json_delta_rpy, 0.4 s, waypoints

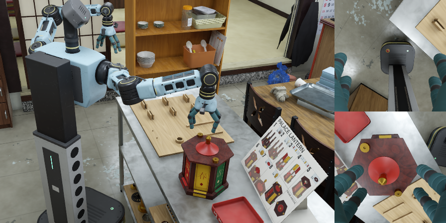R 8 -705 346, 1 0 -100, -24 97 0, 69, tips 18 -43 131, 19 43 131, -19 42 131, -19 -43 131. L 440 93 355, 0 0 -100, 0 -100 0, 112, tips 19 66 131, 19 -66 131, -19 -66 131, -19 66 131. Base. Camera -1129 -1136 1126, 76 40 -52, 49 -87 5

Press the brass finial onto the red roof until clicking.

{"right": {"position": {"x": -61.7, "y": 2.2, "z": 5.0}, "rotation": {"roll": 0.1, "pitch": 0.3, "yaw": 0.0}, "grip": 0.63, "thumb": {"thumb_x": 0.0, "thumb_y": -0.4, "thumb_z": 0.0}, "index": {"index_x": 0.0, "index_y": 0.4, "index_z": 0.0}, "middle": {"middle_x": 0.0, "middle_y": 0.4, "middle_z": 0.0}, "ring": {"ring_x": 0.0, "ring_y": -0.4, "ring_z": 0.0}}, "left": {"position": {"x": 0.1, "y": -0.1, "z": 0.0}}, "base": {"forward": 0.1, "left": 0.1, "turn_left": 0.0}}
